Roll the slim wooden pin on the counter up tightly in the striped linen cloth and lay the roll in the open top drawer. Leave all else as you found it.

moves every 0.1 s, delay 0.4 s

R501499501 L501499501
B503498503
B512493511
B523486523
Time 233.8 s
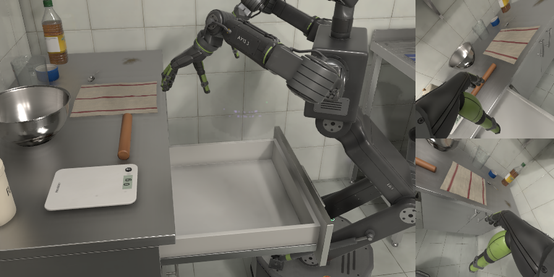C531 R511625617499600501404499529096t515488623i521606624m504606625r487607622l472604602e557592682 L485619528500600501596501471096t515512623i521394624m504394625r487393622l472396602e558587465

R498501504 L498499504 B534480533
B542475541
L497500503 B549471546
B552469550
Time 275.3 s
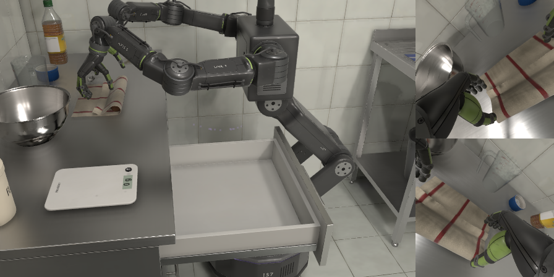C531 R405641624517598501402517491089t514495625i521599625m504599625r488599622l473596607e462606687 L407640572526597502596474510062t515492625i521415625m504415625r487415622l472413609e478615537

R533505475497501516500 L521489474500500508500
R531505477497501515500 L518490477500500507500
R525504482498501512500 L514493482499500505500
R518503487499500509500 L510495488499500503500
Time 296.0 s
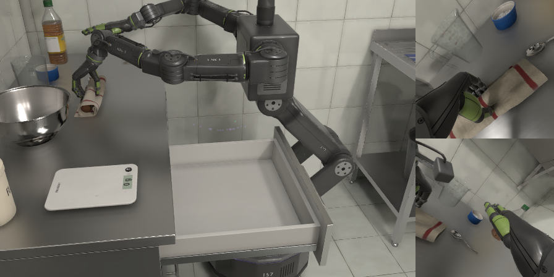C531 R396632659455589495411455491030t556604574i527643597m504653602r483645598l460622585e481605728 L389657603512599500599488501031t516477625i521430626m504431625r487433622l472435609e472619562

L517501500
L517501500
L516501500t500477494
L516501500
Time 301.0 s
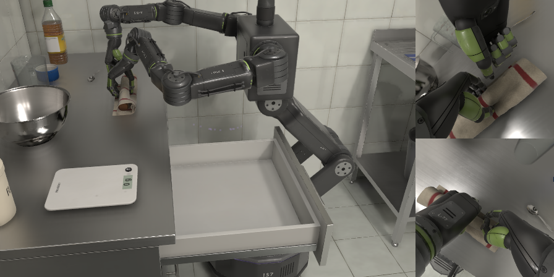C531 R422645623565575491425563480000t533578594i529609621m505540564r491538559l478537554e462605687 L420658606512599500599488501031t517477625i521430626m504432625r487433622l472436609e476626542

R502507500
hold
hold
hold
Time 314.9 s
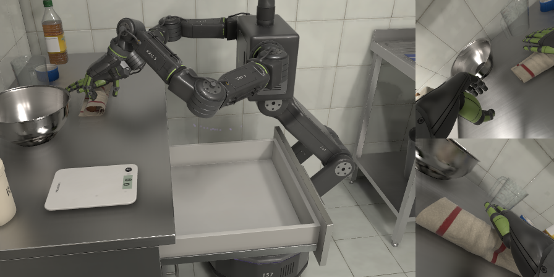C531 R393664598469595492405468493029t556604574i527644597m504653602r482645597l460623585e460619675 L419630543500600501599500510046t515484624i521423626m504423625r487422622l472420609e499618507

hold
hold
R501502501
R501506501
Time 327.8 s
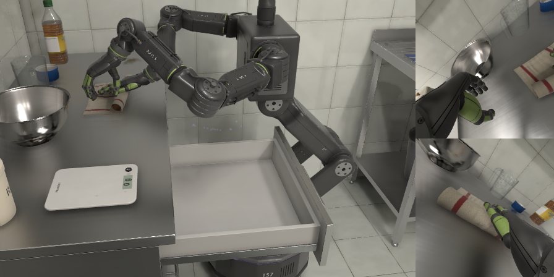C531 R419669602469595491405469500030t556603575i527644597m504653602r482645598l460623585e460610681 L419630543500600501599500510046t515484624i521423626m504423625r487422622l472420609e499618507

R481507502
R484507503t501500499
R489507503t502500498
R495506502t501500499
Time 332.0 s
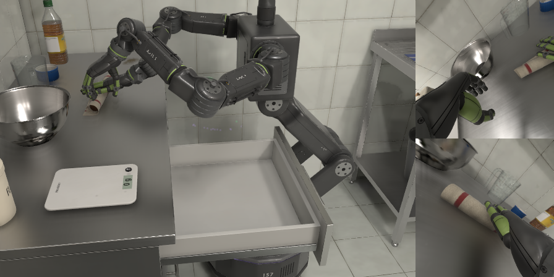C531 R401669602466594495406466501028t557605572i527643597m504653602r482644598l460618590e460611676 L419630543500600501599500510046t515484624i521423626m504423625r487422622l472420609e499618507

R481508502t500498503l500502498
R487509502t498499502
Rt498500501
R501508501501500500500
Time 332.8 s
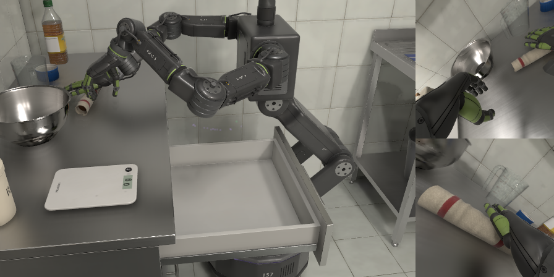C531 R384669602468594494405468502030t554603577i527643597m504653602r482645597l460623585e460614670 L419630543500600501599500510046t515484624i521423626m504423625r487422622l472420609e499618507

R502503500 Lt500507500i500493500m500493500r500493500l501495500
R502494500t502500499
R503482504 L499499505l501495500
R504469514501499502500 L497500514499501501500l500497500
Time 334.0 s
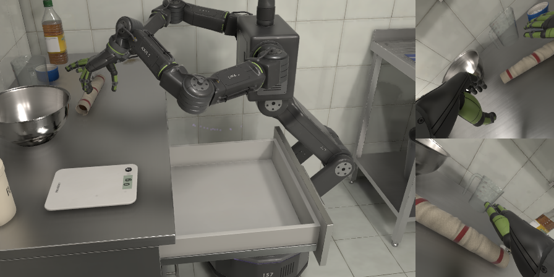C531 R389651623462592496408462498029t556604574i527643597m504653602r482645597l460623585e464601694 L411633563495600500600505504060t515491625i521416626m504416625r487415622l473413609e489619517

R510478543502498503500 L484506548500504504500e483501535
R509480540501498503500 L483506547500503504500e485500536
R508483534501498502500 L481508543500503504500
R506487524501499502500 L480512536500502503500
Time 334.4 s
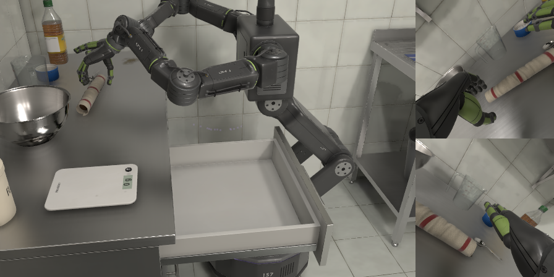C531 R392642640457590496410457495029t556604574i527643597m504653602r482645597l460623585e470598709 L404635581490599500599510499060t515491625i521416626m504416625r487415622l473413609e482619527

R504491513 L481513527500501502500
R502495504 L484511516
L490507508
L496503502
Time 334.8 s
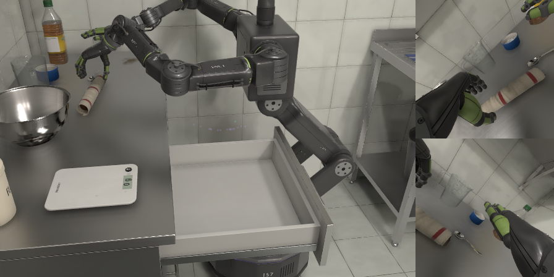C531 R395634657454589496412454491029t556604574i527643597m504653602r482645597l460623585e480597724 L395639602485599500599515494060t515491625i521416626m504416625r487415622l473413609e476619543

R502499499
hold
hold
R501499499500499500500
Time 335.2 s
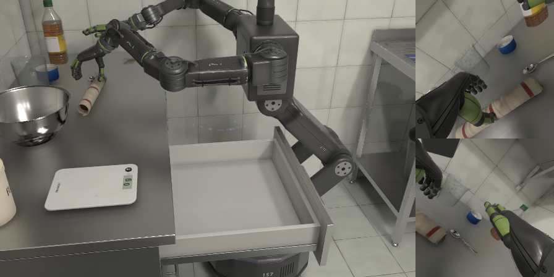C531 R396633659453588497412453491029t556604574i527643597m504653602r482645597l460623585e483597727 L388643609484599500598516494060t515491625i521416626m504416625r487415622l473413609e473620554

hold
hold
L502498498
hold
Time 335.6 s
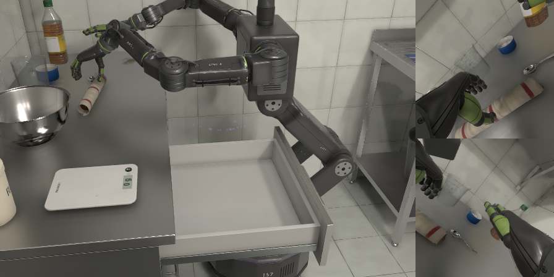C531 R396633659453588497412453491029t556604574i527643597m504653602r482645597l460623585e483597727 L388643609483599500598517494060t515491625i521416626m504416625r487415622l473413609e473620554

hold
hold
L503510499500500498500t500497500m500501500r500502500l500502500
L505520499500500495500t500492500i500503500m500502500
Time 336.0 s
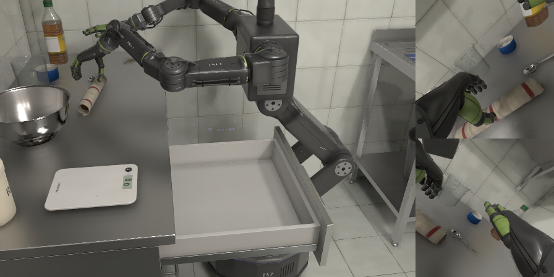C531 R396633659453588496412453490029t556604574i527643597m504653602r482645597l460623585e483597727 L388643608483599500598517494060t515491625i521416626m504416625r487415622l473413609e473620554

L504525499500500493500t500497500i500501500m500501500
L503525499500500493500t500492500i500505500m500503500
L502522499499500494500t500503500i500500499m500501500
L502517499499500496500
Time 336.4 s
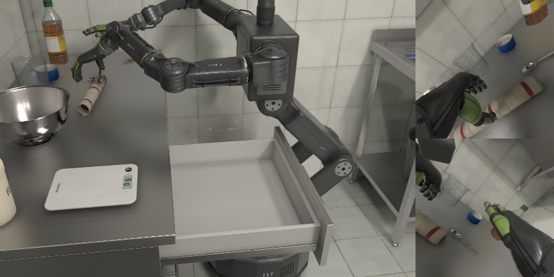C531 R396633659453588496412453490029t556604574i527643597m504653602r482645597l460623585e483597727 L389646608486599500599514494058t515489625i521416626m504416625r487416622l473415610e473621554

L501509499500500498500t500505500i500498500
hold
hold
hold
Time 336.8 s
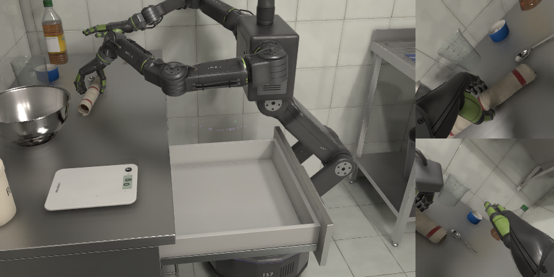C531 R396633659453588496412453490029t556604574i527643597m504653602r482645597l460623585e483597727 L390657608496600499600504494051t515485625i521419625m504418625r487417622l473415610e473625557

hold
hold
hold
hold
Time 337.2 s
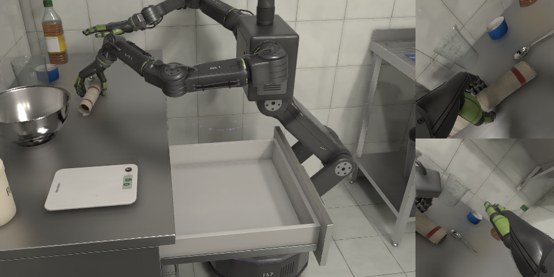C531 R396633659453588496412453490029t556604574i527643597m504653602r482645597l460623585e483597727 L390659608497600500600503494056t515489625i521417625m504418625r487417622l473415610e473626557

hold
hold
hold
hold
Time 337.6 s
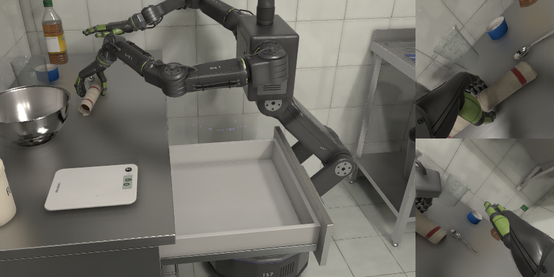C531 R396633659453588496412453490029t556604574i527643597m504653602r482645597l460623585e483597727 L390659608497600500600503494056t515489625i521417625m504418625r487417622l473415610e473626557

hold
hold
hold
hold
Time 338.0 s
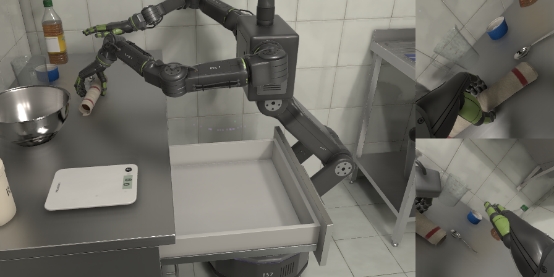C531 R396633659453588496412453490029t556604574i527643597m504653602r482645597l460623585e483597727 L390659608497600500600503494056t515489625i521417625m504418625r487417622l473415610e473626557

hold
hold
Lt500499500i500501500m500501500r500501500
Lt500488500i500512500m500512500r500512500l500511500
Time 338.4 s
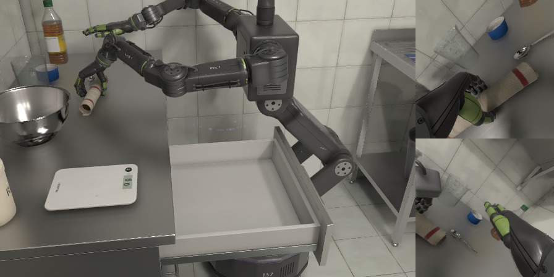C531 R396633659453588496412453490029t556604574i527643597m504653602r482645597l460623585e483597727 L390659608497600500600503494056t515489625i521417625m504418625r487417622l473415610e473626557

hold
Lt500489500i500512500m500512500r500512500l500510499
Lt500496500m500505500l500503500
Lt500496500i500505500m500504500r500504500l500505500
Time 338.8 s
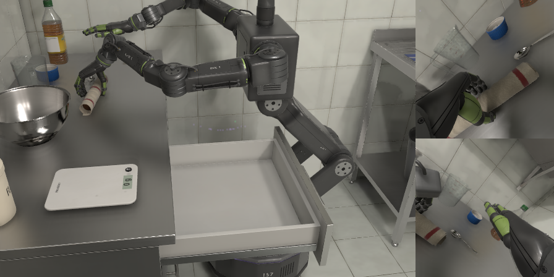C531 R396633659453588496412453490029t556604574i527643597m504653602r482645597l460623585e483597727 L390659608497600500600503494054t515488625i521418625m504419625r487418622l473416610e473626557

Lt500495500
Lt501491498i500506499m500503499r500507500l500509500
Lt502479494i500512497m500506498r500507500l500507500
Lt502474492i499515496m500508498l500506500
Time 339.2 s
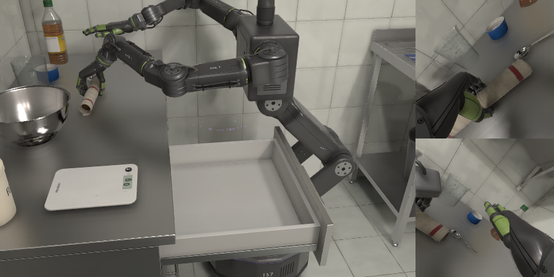C531 R396633659453588496412453490029t556604574i527643597m504653602r482645597l460623585e483597727 L390659608497600500600503494032t515478625i521431626m504432625r487432622l472427609e473626557

Lt501477494i499513496r501505498
Lt501479495i499512497m501506498r501506498
Lt500480495i500512497r501505498
L504493499t500481495i500511497r500504499
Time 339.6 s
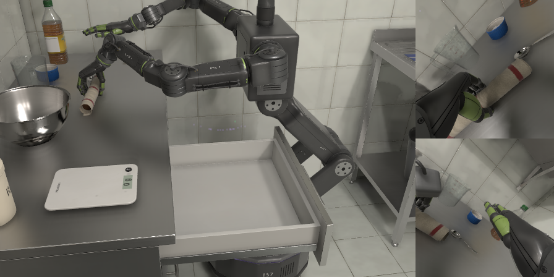C531 R396633659453588496412453490029t556604574i527643597m504653602r482645597l460623585e483597727 L390659608497600499600503494030t516477625i521432626m504433625r487435623l472436609e473626557

L507483500t500483496i500510498m500505499e500491497
L513474498m500504499e500485491
L523468495t500484497i500509498e503488482
L533472489e504494475
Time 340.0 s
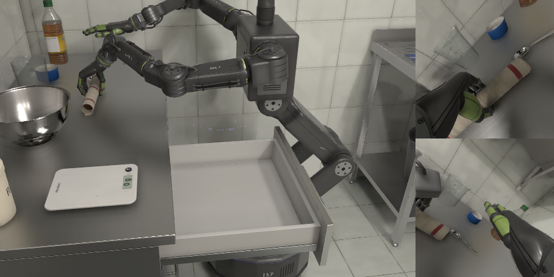C531 R396633659453588496412453490029t556604574i527643597m504653602r482645597l460623585e483597727 L390659608497600499600503494029t517478625i521432626m504434625r487436622l472438610e473626557

L542482484t499485497i500509498e507502468
L547489481t499486497i500508498e510505464
L549493480t499487497m500503499e512503464
R501498500 L547493477r501503499
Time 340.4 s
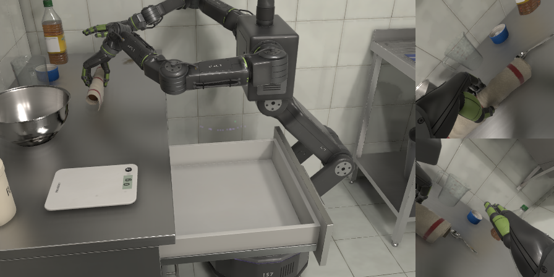C531 R396633659453588496412453490029t556604574i527643597m504653602r482645597l460623585e483597727 L397648607496600500600504493030t517478625i521432626m504434626r487436622l472438610e473622552

R501498500 L546494473t499487498i500507499
L543495469500499499500
L540496465t499485497i499508498
L536497461500499500500m500504499
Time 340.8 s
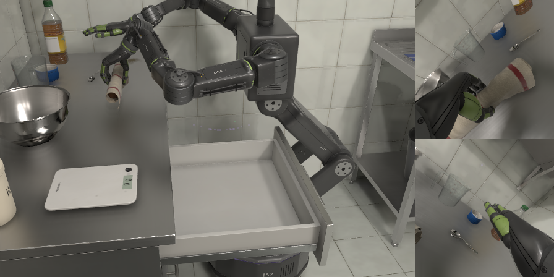C531 R396633659453588496412453490029t556604574i527643597m504653602r482645597l460623585e483597727 L418644599496600499600504494030t517478625i521433626m504434626r487436622l472438610e478623536

L532498458t499487497i500507498m500503499
L530499456500499499500t499489498i500506499e537499460
L528499455500498499500
L528499455t499488498
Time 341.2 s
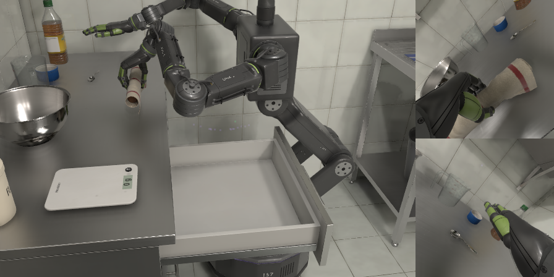C531 R396633659453588496412453490029t556604574i527643597m504653602r482645597l460623585e483597727 L436642585496600499600504495030t516479625i521433626m504434626r488436622l472438610e487625520

L528500455500499500500i500507498
L527499455500498500500
L527499455
L527499455500499500500i500506499
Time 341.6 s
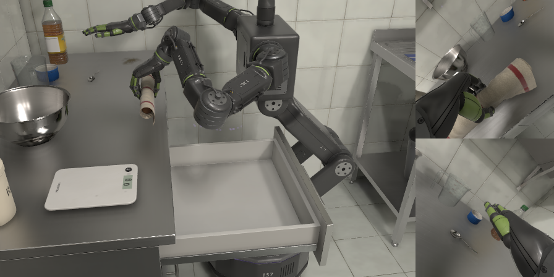C531 R396633659453588496412453490029t556604574i527643597m504653602r482645597l460623585e483597727 L449642566496600499600504497030t516479625i521433626m504434626r488436622l472438610e503625503

L528499455500499500500t499487498
L528499455500498500500i500507499
L528500456
L528499456500498500500t499488498i500506498
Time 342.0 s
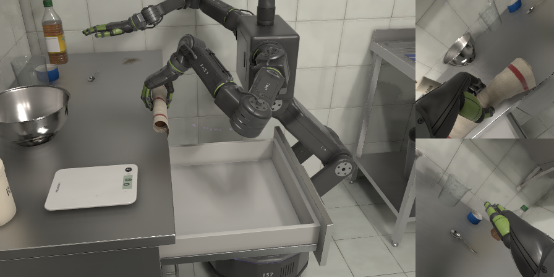C531 R396633659453588496412453490029t556604574i527643597m504653602r482645597l460623585e483597727 L461643546495600500600505499030t516479625i521433626m504435625r488436622l472438610e528624491

L527499455t499489498r500502499l500501500e561479513
L528499455499499500500t499491499i500505499e553484517
L528499456499498501500e547489519
L527503457t499489498e539495518
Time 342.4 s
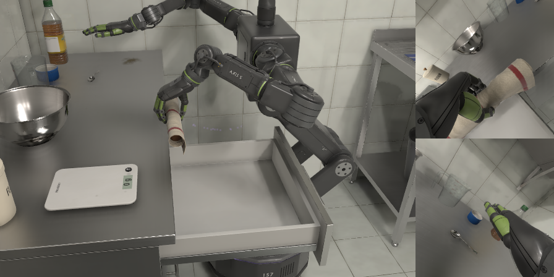C531 R396633659453588496412453490029t556604574i527643597m504653602r482645597l460623585e483597727 L473643527495600500600505501030t516479625i521433626m504435625r488436622l472438610e560616487

L526509458500499500500t499489498
L521521468t499490498
L514537481t499492499i499504499m500502500r500501500
L508547492
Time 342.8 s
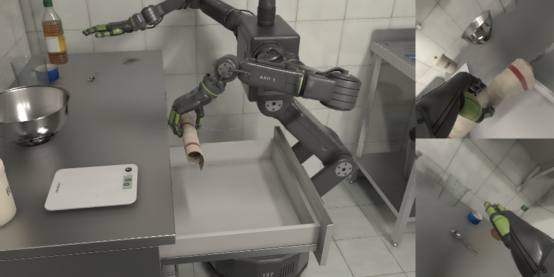C531 R396633659453588496412453490029t556604574i527643597m504653602r482645597l460623585e483597727 L485644507493600499600507504030t516480625i521433626m504435625r487436622l472438610e584608495

L504550498
L504549501t499493499r500502499
L506547502e497503497
L513541503
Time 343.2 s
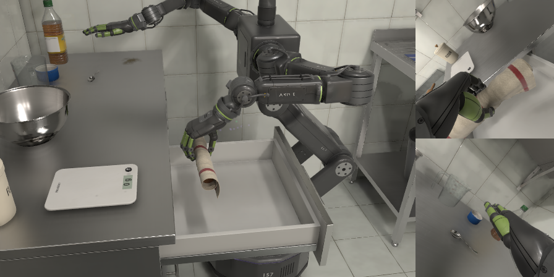C531 R396633659453588496412453490029t556604574i527643597m504653602r482645597l460623585e483597727 L493657494493600500600507505031t516480625i521433626m504435626r487436622l472438610e595607501

L521532504r500501500
L525524504i500503499
L525519504
L519515503
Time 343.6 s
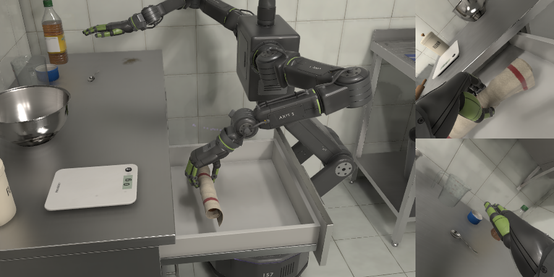C531 R396633659453588496412453490029t556604574i527643597m504653602r482645597l460623585e483597727 L496679494493600500600507505031t516480625i521433626m504435626r487436622l472438610e594607500

L512513502r500502499
L506508501
L502502501
hold
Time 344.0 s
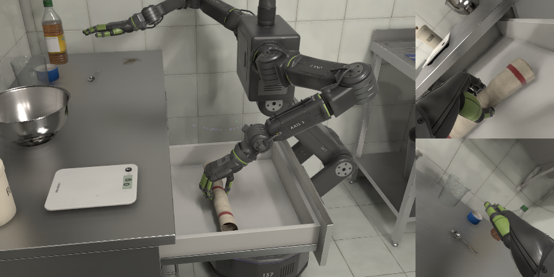C531 R396633659453588496412453490029t556604574i527643597m504653602r482645597l460623585e483597727 L507691495493600499600507505031t516480625i521433626m504435626r487436622l472438610e598606503

hold
hold
hold
hold
L499499502
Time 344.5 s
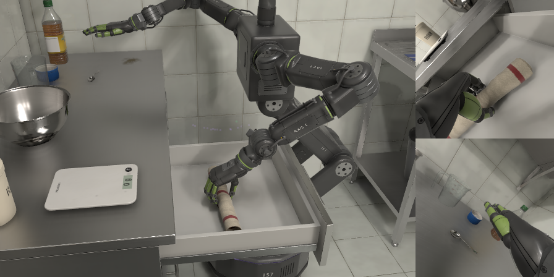C531 R396633659453588496412453490029t556604574i527643597m504653602r482645597l460623585e483597727 L508693496493600499600507505031t516480625i521433626m504435626r487436622l472439610e598606503

hold
L499498502
Lr501501500
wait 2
L500500500
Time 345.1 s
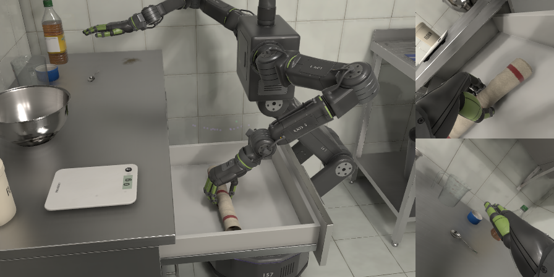C531 R396633659453588496412453490029t556604574i527643597m504653602r482645597l460623585e483597727 L508693496493600499600507505031t516480625i521433626m504435626r487436622l472439610e598606503

L501502501
L501504501
L501503501
hold
L500499501
